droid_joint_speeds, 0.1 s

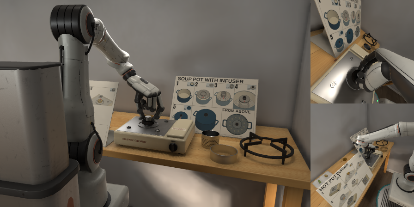R joints -4 -1 113 -64 91 83, 501 -99 117, 1 1 -100, -6 -100 -1, 34, tips 21 39 176, 34 94 178, 9 94 178, -14 57 94, -31 56 84. Torso joints 352. Base. Camera -534 -368 451, 94 22 -25, 22 -97 0

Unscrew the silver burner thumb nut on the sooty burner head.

[0.18, 0.62, -0.78, -0.05, 1.36, 0.68, 0.75, 0.000, 0.000, 0.000, 0.000, 0.000, 0.000, 0.000, 0.000, 0.000, 0.000, 0.000, 0.000, 0.000, 0.000, 0.000, 0.000, 0.000, 0.000, 0.00]
